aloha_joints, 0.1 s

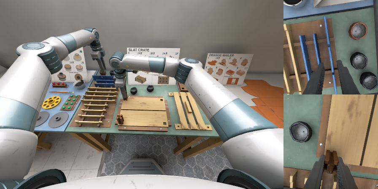R joints 83 0 -87 84 -97 92 -5, 577 122 76, 0 0 -100, -100 3 0, 27. L joints 94 24 -101 42 -81 87 -74, 811 317 123, 0 0 -100, 100 -3 0, 30. Torso joints 685. Base. Head 0 49. Camera 136 2 583, 66 0 -75, 0 -100 0
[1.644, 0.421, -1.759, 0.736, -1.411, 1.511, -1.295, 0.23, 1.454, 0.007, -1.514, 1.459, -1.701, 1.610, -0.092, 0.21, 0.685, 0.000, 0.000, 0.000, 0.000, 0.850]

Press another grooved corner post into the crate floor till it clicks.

[1.644, 0.421, -1.759, 0.737, -1.411, 1.510, -1.294, 0.23, 1.456, 0.006, -1.513, 1.456, -1.698, 1.613, -0.093, 0.34, 0.686, 0.000, 0.000, -0.001, -0.001, 0.850]
